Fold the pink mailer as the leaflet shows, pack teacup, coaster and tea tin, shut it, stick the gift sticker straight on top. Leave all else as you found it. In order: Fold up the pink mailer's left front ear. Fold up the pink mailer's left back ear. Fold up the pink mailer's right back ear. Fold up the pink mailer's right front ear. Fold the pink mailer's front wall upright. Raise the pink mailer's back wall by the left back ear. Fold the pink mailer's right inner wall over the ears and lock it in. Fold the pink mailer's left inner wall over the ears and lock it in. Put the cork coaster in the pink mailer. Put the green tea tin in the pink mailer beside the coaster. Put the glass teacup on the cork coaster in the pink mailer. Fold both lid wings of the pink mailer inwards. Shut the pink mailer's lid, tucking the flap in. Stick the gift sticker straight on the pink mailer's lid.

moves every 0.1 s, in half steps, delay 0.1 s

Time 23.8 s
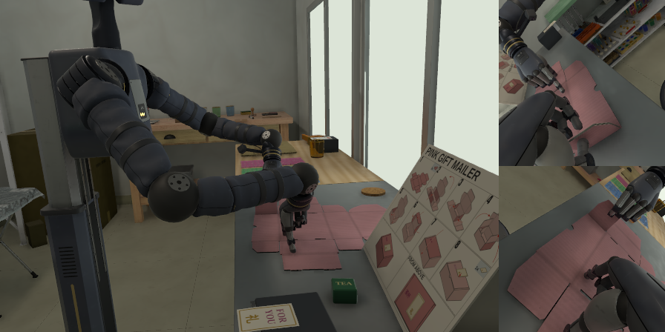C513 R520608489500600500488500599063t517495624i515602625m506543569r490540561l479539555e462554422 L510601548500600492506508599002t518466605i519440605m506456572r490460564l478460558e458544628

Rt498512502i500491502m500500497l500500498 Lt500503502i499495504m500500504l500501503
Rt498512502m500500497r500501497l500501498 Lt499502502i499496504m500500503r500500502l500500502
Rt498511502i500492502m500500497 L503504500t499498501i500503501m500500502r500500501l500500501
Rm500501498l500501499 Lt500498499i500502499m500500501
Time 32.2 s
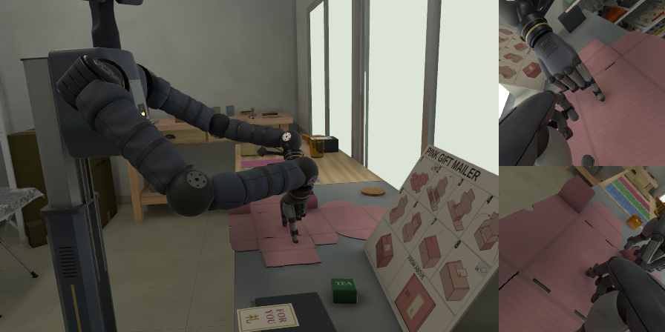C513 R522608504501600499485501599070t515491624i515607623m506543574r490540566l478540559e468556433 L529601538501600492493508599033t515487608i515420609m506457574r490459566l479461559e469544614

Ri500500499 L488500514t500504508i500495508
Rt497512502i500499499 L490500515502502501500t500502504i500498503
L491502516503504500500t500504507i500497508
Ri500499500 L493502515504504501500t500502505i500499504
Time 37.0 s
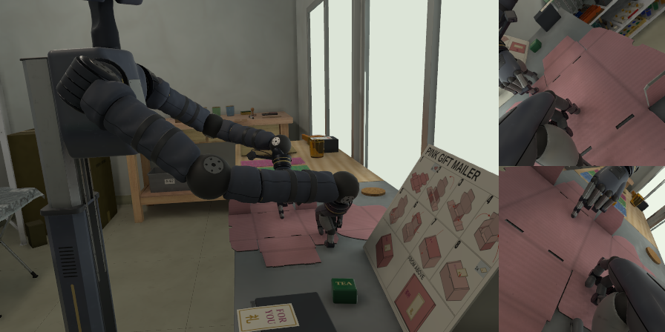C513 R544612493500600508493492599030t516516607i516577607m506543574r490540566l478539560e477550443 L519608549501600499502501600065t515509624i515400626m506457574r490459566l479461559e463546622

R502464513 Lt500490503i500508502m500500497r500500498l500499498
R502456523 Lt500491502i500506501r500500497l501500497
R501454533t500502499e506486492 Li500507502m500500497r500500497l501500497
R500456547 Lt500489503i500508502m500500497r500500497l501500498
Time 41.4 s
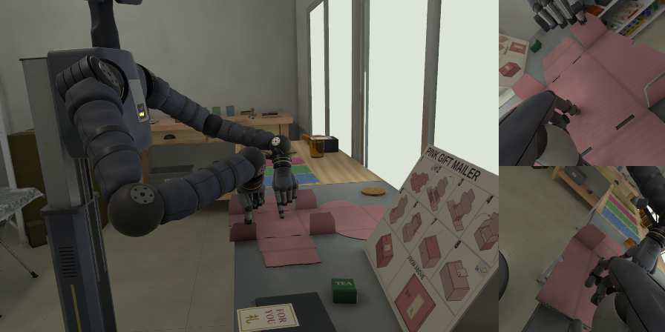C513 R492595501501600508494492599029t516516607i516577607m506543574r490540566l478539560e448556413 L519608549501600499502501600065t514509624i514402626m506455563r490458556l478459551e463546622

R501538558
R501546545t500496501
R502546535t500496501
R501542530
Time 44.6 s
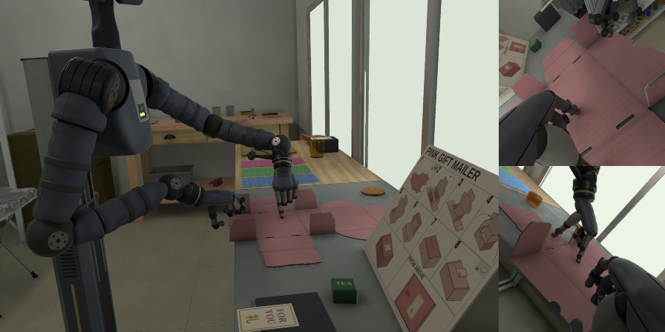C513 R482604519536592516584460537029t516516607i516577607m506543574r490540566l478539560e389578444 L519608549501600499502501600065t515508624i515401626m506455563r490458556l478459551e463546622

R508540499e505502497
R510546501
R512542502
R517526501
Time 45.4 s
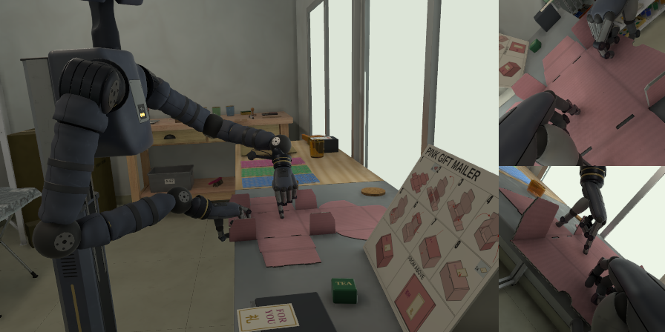C513 R486614519536592516584460537029t516516607i516577607m506543574r490540566l478539560e392579445 L519608549501600499502501600065t515508624i515401626m506455563r490458556l478459551e463546622

R513478500498500506500
R513470500495504509500
R516466500493508515500t499501500
R520466501495510519500e541512526
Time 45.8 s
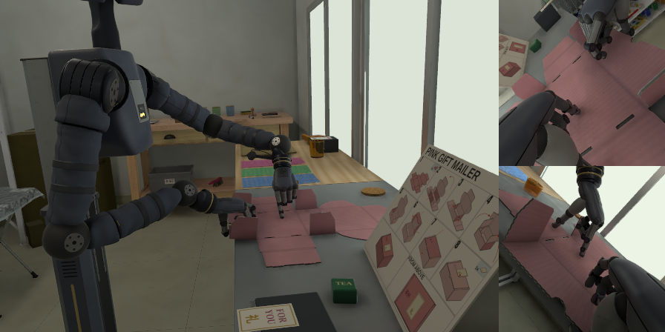C513 R489610519532594514586465537031t517514607i516577607m506543574r490540566l478539560e397581446 L519608549501600499502501600065t515508624i515401626m506455563r490458556l478459551e463546622

R521472500493512520500i500497500e552510523
R520476498492512522500t499505499i500496499r500500499e564508517
R518480500493510523500t500510498i501492498m500500497r500500497l501500497e571506512
R520482498493508523500t500515496i502489496e573504509
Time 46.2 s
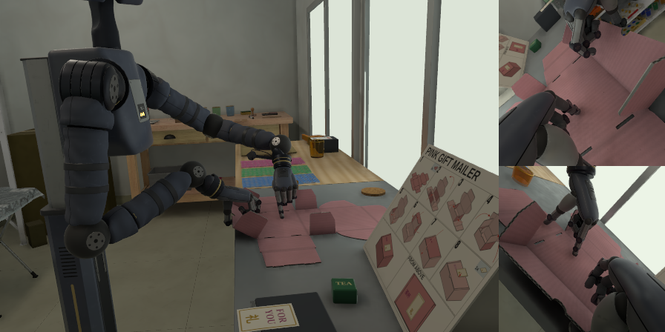C513 R491604519519598506593480531030t517515608i516575607m506543574r490540566l478539560e407583450 L519608549501600499502501600065t515508624i515401626m506455563r490458556l478459551e463546622

R518484497493508523500t501515496i502490496m500500497r500500497e572500508
R517486499495510522500t501513497i501494498m500500497r500500497l501500498e569496508
R518488500496510520500t500507499i500499501m500500497r500500497l501500498e567494507
R518490500496508520500t500505499i499500501m500500497r500500497l500500498e564492507
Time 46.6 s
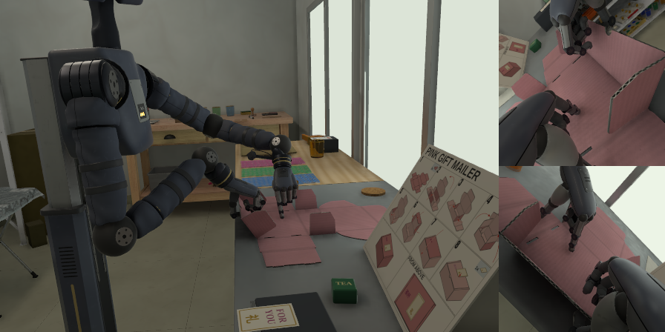C513 R493601518503600501597496525012t517527606i518563603m506544570r490540562l479539556e422583452 L519608549501600499502501600065t515508624i515401626m506455563r490458556l478459551e463546622

R518492500495510519500t500503499m500500497r500500497l500500498e560490506
R518494500496510517500t500504498i500499500m500500497l500500498e550490509
R518494500498510514500t500503498i499500500m500500497r500501497l500501498e542490509
R517496501500510513500t500504497i500499500m500500497l500501498e535492508
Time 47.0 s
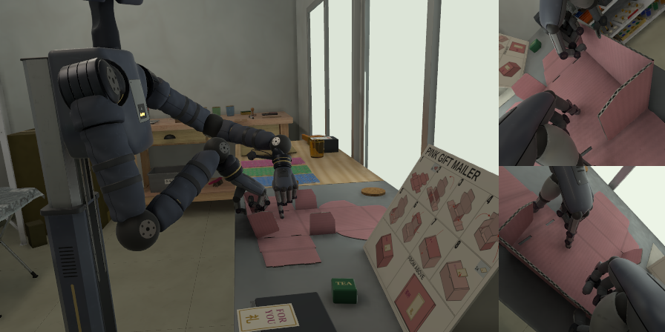C513 R496600518490599498598510518010t517529607i518563604m506544566r491540559l479539553e434581453 L519608549501600499502501600065t515508624i515401626m506455563r490458556l478459551e463546622

R516496500499508510500t500502498i500501500m500500497l500501498e529492506
R514496499499506507500t500503498i500499500m500501498r499501499e523492501
R513498500500506503500t500502498i500501500r499501499l500501499e519492496
R510498501500504500500t500503498i500499500m500502499r499501499e519492493
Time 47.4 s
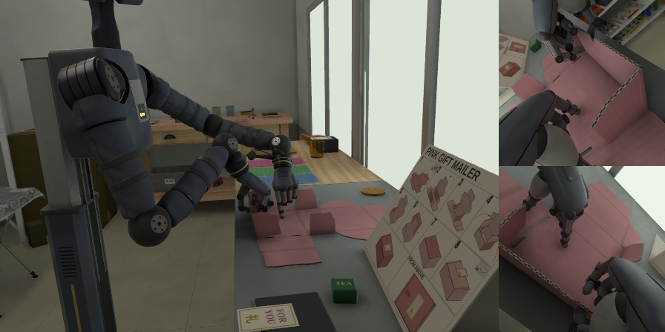C513 R497599517483598498598517512009t517530606i518563604m506544562r490541556l479541551e440579454 L519608549501600499502501600065t515508624i515401626m506455563r490458556l478459551e463546622

R510498501t500504497i500498499m500501500r500502499e518494491
Rt501509496i502491498e512496495
Rt502516492i502487496
Rt502516492i502489497
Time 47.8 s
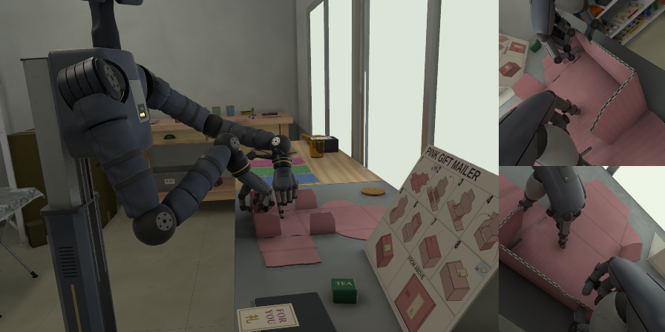C513 R498599517483598498598517510006t517531606i519560603m506545562r490543555l478542551e443578452 L519608549501600499502501600065t515508624i515401626m506455563r490458556l478459551e463546622

Rt502513494i501492499
Rt501512494i501493499
Rt501513493i501492498
Rt501514491i501490496 L504502501500500500500
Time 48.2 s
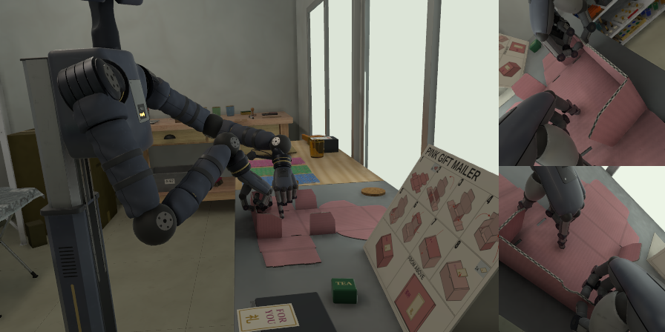C513 R498598517483599499598517510000t518538605i520553603m506545562r490543555l478541551e443578452 L519608549501600499502501600065t515508624i515401626m506455563r490458556l478459551e463546622

Rt502515491i502489495
Lt500491502m500499499r500499499
Rt502516490
hold
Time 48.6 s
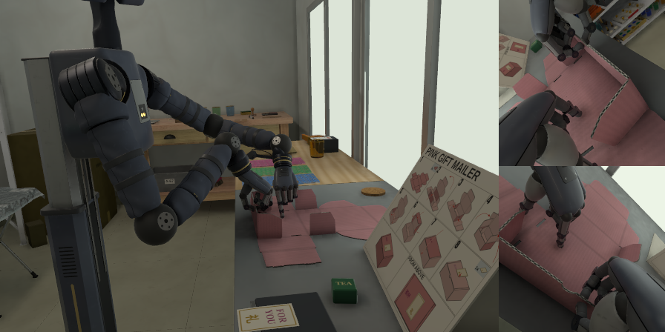C513 R499598517483599499598517511000t518538606i520552604m506545562r490543555l478541551e443578452 L520607549501600499502501600058t515504625i515406627m506455563r490458556l478459551e463546622

L503502500
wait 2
L500502500
hold
L502502501
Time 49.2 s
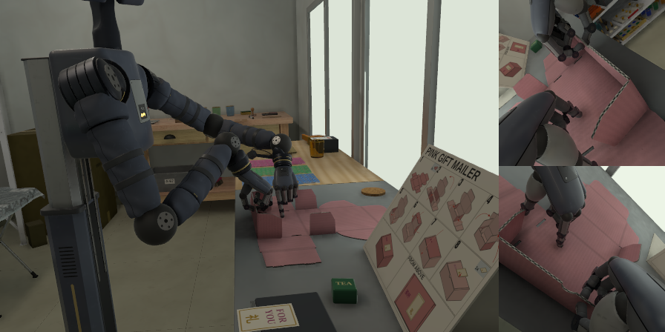C513 R499598517483599499598517511000t518538606i520552604m506545562r490543555l478541551e443578452 L520607549501600499502501600055t515501626i515408627m506454562r490457556l478459551e463545622

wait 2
R501508498
R501512498 Lt500499500i500499500m500501502r500500501l500500501
R500518497 Lt500504499i500494499m500501506r500501504l501501504
R500524497 L501500498t500507498i500491498m500502509r500502508l501502507
R500524497 L499492502500500503500t500508498i500491498m500500507r500501505l500501504
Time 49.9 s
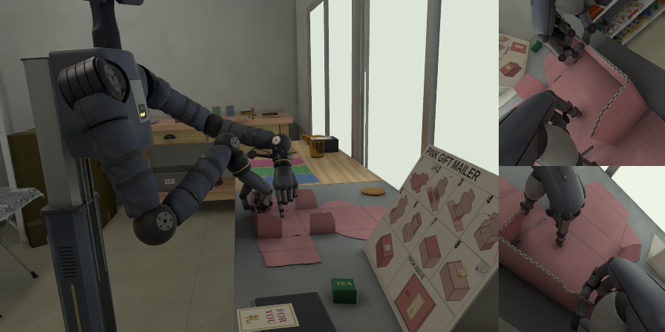C513 R499598517484599499598516511000t518537606i520552603m506545562r490543555l478541551e443578452 L520607550501600499502501600055t515501626i515406627m506455565r490458558l478459553e463545622

L499482507497500503500t500502499i500497499m500500506r500501506l500501505
L501472508496500502500t500496501i500503501m500500503r500501503l500501502
Ri502491497 L502468507494500500500t500497500i500503500l501500502
L506468505493500499500t500495501i500505501
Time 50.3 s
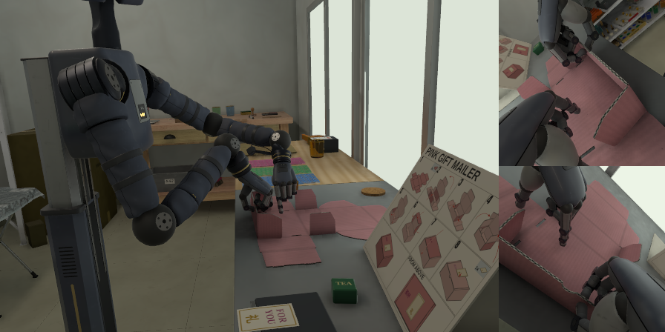C513 R499599517484599499598516511000t518537605i520551602m506545562r490543555l478541551e443578452 L519603551500600498502502600062t515506625i515401626m506456574r490460565l478461559e462544624

L508472506493500499500t500487502i500514502m500500497r500499498l501499498
L510474506493500499500t500497499i500497498m500500501r500500501l500501500
L515478507493498496500t500501499i500495498m500500501r500500501l500501501
L518484507492496494500t500504498i500495497
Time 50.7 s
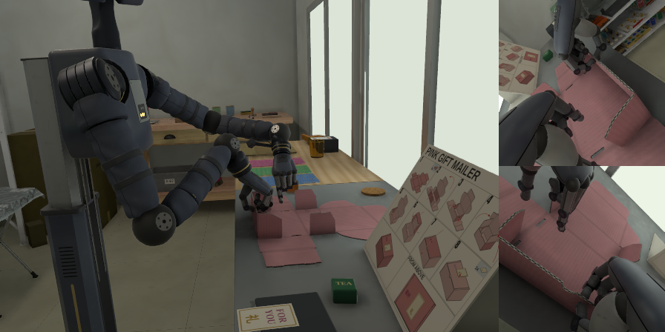C513 R499599517484599499598516511000t518537605i520552602m506545562r490543555l478541551e443578452 L520596552501600492502508600045t515496626i515415628m506456573r490460565l479461558e461542627

L520488507491496492500t500498499
L526492506491496489500i500501497
L529496506491494489500t500495496i500505490
L530496507491494489500t500495493i500504493
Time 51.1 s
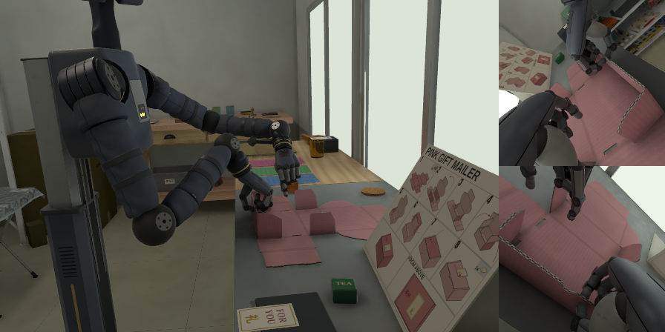C513 R499599517484599499598516511000t518537605i520552602m506545562r490543555l478541551e443578452 L525592553510598485499515599047t515496624i515411625m506456574r490460566l479461560e459543628

L530498507490494487500t500496493i500503492
L532498506490494487500t500497493i500503493
L530500505490494487500t500495498i500503499
L530500505490494487500t500488497i500510499m500500498r500500498l500499498
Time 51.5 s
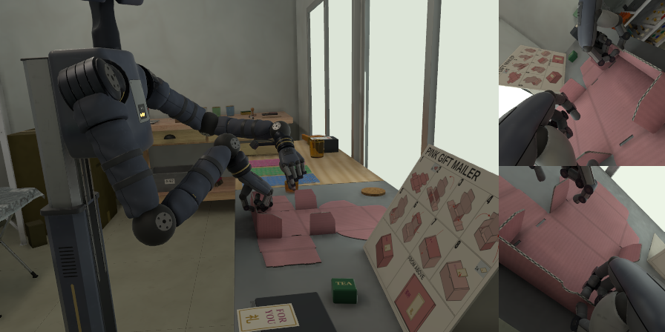C513 R499599517484599499598516511000t518537605i520552602m506545562r490543555l478541551e443578452 L531591554519596480496521598039t515491616i516417615m506456574r490460566l479461560e458544628

L530498505490494487500t500495492i500504493m499500500r500500499l500499500
L532498506490494487500t500499493i500501493m500500501r500500501
L530502507490494487500t500501494i500499495r500500501
L530504505492494491500t501498498i501502499e500506494
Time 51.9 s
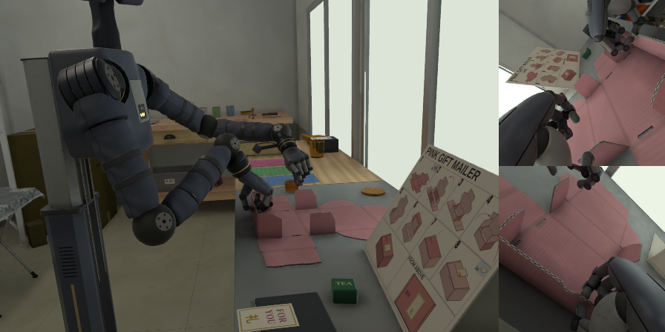C513 R499599517484599499598516511000t518537605i520552602m506545562r490543555l478541551e443578452 L537590555530592474495529596028t515483609i516423609m506456574r490460565l478461559e456547628

L529510503494496492500t501496499i500504500
L529518503t501495499i501505500
L524524502t501495500i501505500
L516516500
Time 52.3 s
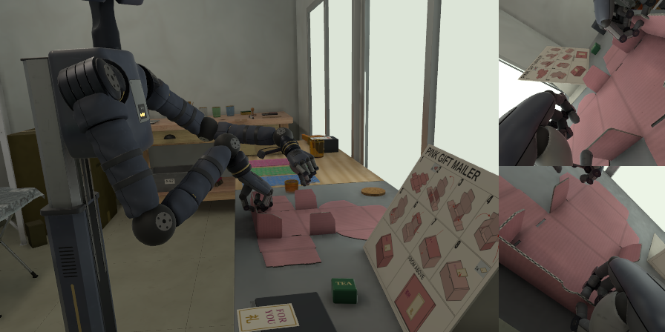C513 R499599517484599499598516511000t518537605i520552602m506545562r490543555l478541551e443578452 L543592556536588470494534594024t516480607i516427608m506456575r490460566l478460560e457549625

Lt500498500
L504502501
Lt500500499i500503499m500500499r500500499l501500499
Lt500499500i500503500m499500500r500500501l500501500
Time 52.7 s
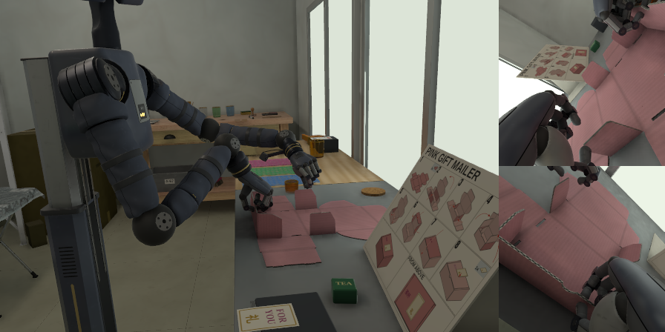C513 R499599517484599499598516511000t518537605i520552602m506545562r490543555l478541551e443578452 L545594556536588470494534594018t517477606i517430608m506456575r490460566l478460560e458550623

L503510500t500498499i500503499m500500499r500500499
L503518500t501493498i501506498m500500497r500500497l500500498
L503522500t501496500i500503500m500500501r500499500l501500500
L503522500500498500500i500504501m500500501r500500501
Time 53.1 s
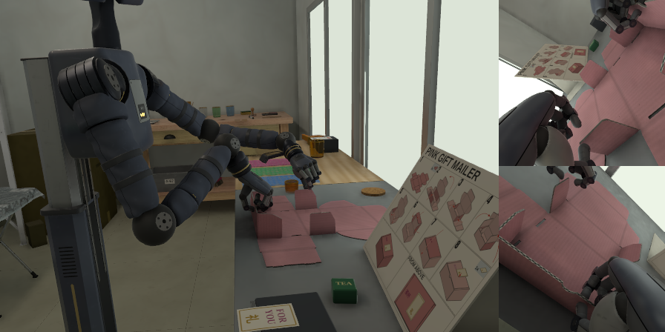C513 R499599517484599499598516511000t518537605i520552602m506545562r490543555l478541551e443578452 L545596556536588470494534594011t517472605i518436606m506456572r490460564l478461558e458550623

L503522500t500498501m500500502r500500502
L503520500
L503514500
Lt501498499i501504499m500500499r500500499l500500499
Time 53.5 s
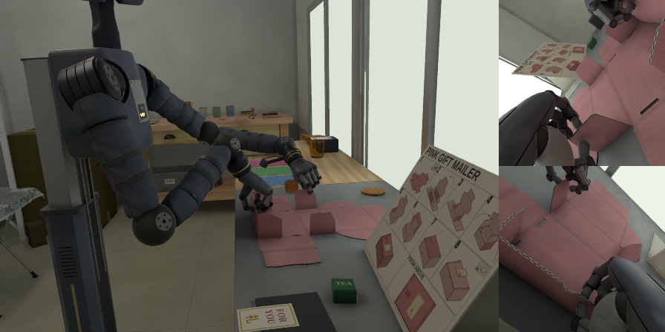C513 R499599517484599499598516511000t518537605i520552602m506545562r490543555l478541551e443578452 L545600556537588471493534594007t517470606i518438608m506457574r490460566l479461560e457552621

Lt500495498i501507497m500500497r500500497l500500497
Lt501492497i502509496m500500497l501500497
Lt501488495i502512494m500500497r500500497l501500497
Lt502487494i502511495m500500497r500500497l501500497
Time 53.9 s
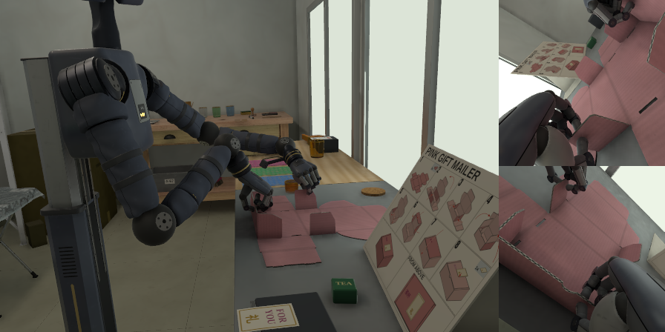C513 R499599517484599499598516511000t518537605i520552602m506545562r490543555l478541551e443578452 L545600556537588471493534594000t518463604i519447604m506457570r490460563l479461557e457552621

Lm500500497r500500497
L501502498i502509496m500500497r500500497l500500498
L496496499498500499500t501488493i502511494m500500497r500500497l500500498
L487490497500498497500m500500497l500499498
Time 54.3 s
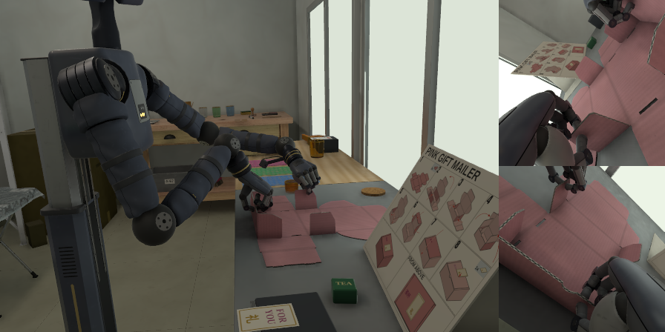C513 R499599517484599499598516511000t518537605i520551602m506545562r490543555l478541551e443578452 L545600556537588471493534594000t518462605i519447605m506457567r490460560l479461554e457552621

L478486492500498494500t502485491i503513492m500500497r500499498
L472484490501498493500m500499498l500499499
L467486490501498493500
L459490489499498492500t503484491i503514491m500499499r499499499l500499499e466494534
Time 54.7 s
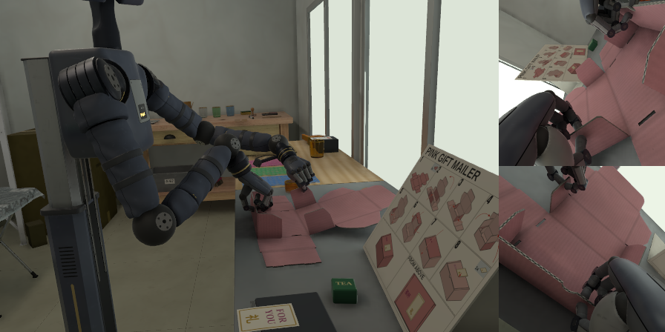C513 R499599517484599499598516511000t518537605i520551602m506545562r490543555l478541551e443578452 L540596555542586472493534594000t516462605i519448607m506456563r491459557l479460552e453552626

L455494488499496492500
L454500490501496490500t505484491i504515489r499499499l500499499
L454506493501498490500
L455512494499498492500
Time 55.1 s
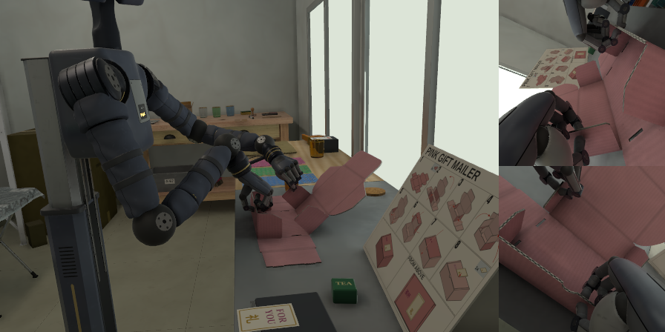C513 R499599517484599499598516511000t518537605i520552602m506545562r490543555l478541551e443578452 L531595553549583474493533594000t514462606i519448608m506455563r490458556l478459551e445551632

L455518494499498492500r500498499
L457524495499498492500
L463528495499496492500
L467530496500496494500
